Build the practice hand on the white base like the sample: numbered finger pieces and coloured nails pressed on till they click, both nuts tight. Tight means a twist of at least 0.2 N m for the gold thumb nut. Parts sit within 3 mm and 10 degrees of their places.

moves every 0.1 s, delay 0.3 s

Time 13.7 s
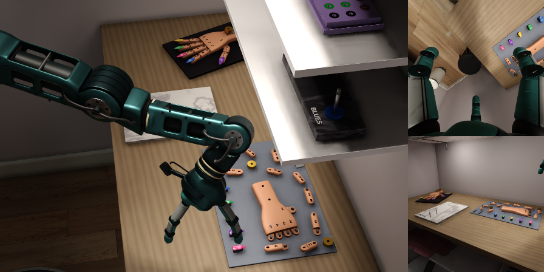C546 R501771448500600500588500548148t500416653i573542653m427542653e454702474

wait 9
R501501502500499500500
R504507511502494499500t500506500i495497500m505497500e499510506
R508514523505487498500t500512500i490494500m510494500
R511522537507480497500t500511500i490494500m510494500
R513526546508475496500t500509500i491495500m509495500
R510529552508471496500t500506500i491495500m509495500
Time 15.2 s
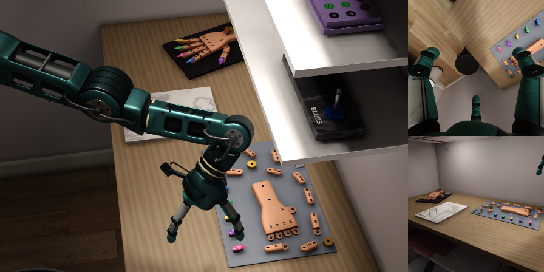C546 R503774453501600504582497557140t500422653i568539653m432539653e453706476

R506528554508469496500t500505500i491495500m509495500
R500528555507468496500t500505500i491495500m509495500
R495526554507467496500t500507500i491495500m509495500
R489526554506465496500t500508500i491495500m510495500
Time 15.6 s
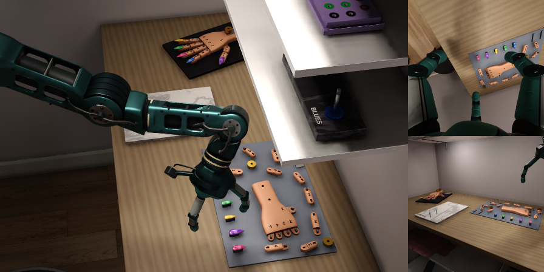C546 R508786475502599517551485584115t500432653i556532653m444532653e450719488

R485525553505464496500t500508500i490494500m510494500
R480524550503464496500t500508500i490494500m510494500
R477521547502464496500t500508500i490494495m510494495
R473519543501464496500t500508500i490494490m510494490
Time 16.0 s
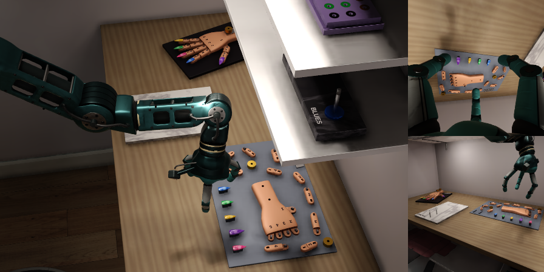C546 R504796496498597524508476597096t500440653i547527653m453527653e443732496

R470517540500463495500t500508500i490494486m510494486
R467515535499463495500t500512494i490494488m510494488
R466512531498464494500t500512490i491495493m509495493
R466509528497465494500t500511487i491495497m509495497
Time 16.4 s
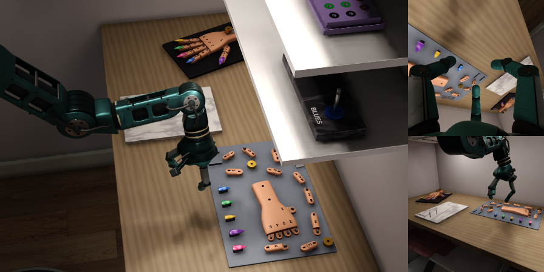C546 R492806519489597522448476582065t500451653i532518644m468518644e425749507

R465507524496465493500t500511489i495497499m505497499
R465504520496465492500t500510493i496497500m504497500
R466501516495467492500t500508497m502499500
R473498512495473492500t500506499i498499500
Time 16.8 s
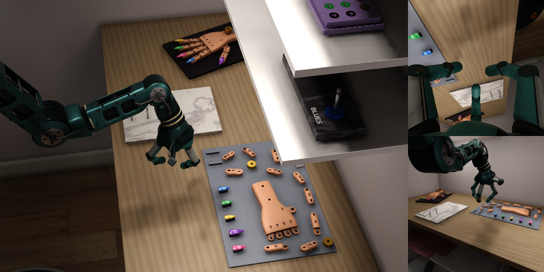C546 R477810531490599510411486544040t500466640i522513637m478512637e407759509

R481497508496480494500t500505500
R490498503498490497500t500495501i496498498m504498498
R498500501500497499500t500502500i500500499m501500500
hold
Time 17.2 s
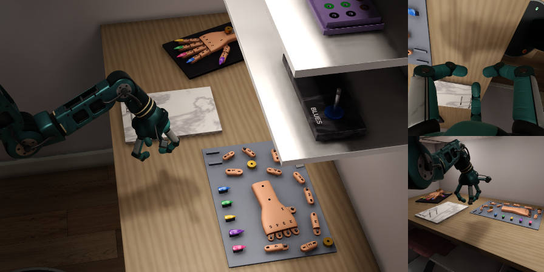C546 R466810536499600500400499505030t500475637i520511637m480511637e392764506

Rt500505499i502501501
hold
B500500506
B500500515
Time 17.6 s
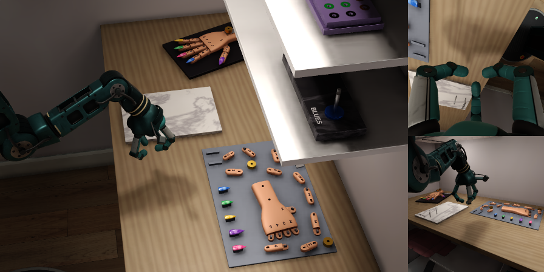C546 R465810537500600500400500502028t500477637i519511636m481511636e391765505

B500500527
R499500501 B500500537
B500500547
B500500555
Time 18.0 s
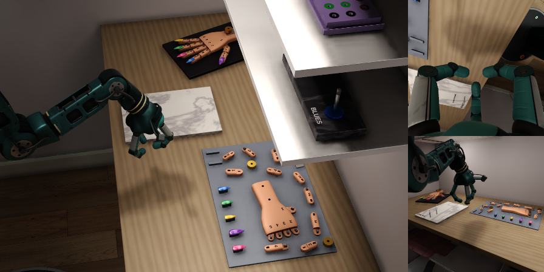C546 R463810541500600500400500498028t500477636i520511637m481511636e390765507

B500500563
B500500569
B500500573
R500500501 B500500576
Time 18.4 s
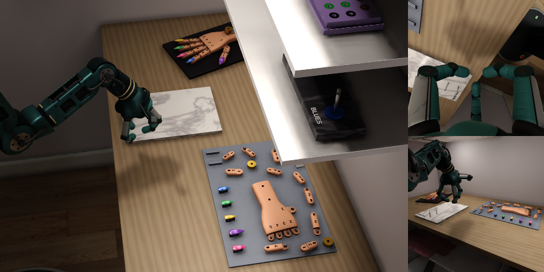C546 R452810558500600500402500482028t500477636i520511637m481511636e386765512

B500500579
B500500580
B500500578
B500500575
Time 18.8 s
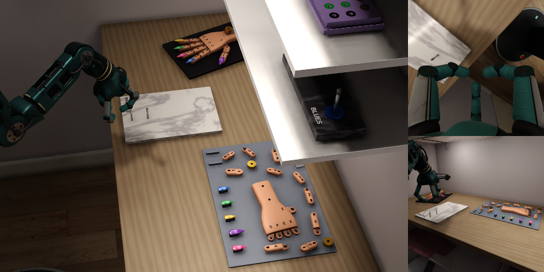C546 R436810575500600500407500463028t500477636i520511637m481511636e381765517

B500500571
B500500566
R500500499 B500500558
B500500550
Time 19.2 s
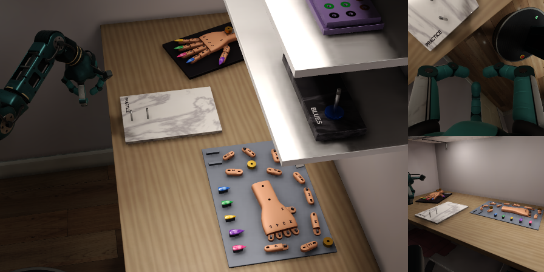C546 R413810592500600500419500442028t500477636i520511637m481511636e373764522

B500500541
R501500500 B500500531
B500500520
B500500510
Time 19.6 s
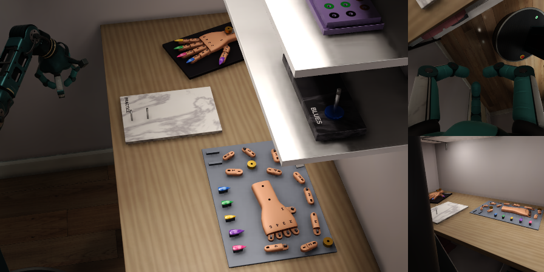C546 R393810600500600500431500428028t500477636i520511637m481511637e365765524

R501500500 B505500503
B515500499
B529500499
B542500499
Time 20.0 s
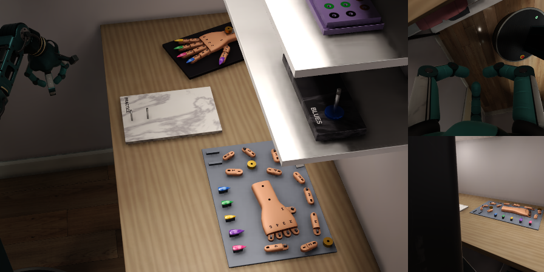C546 R389810602500600500433500425028t500477636i520511637m481511637e364765525

B552500500
R501502504 B558500500
B561500500
B560500500
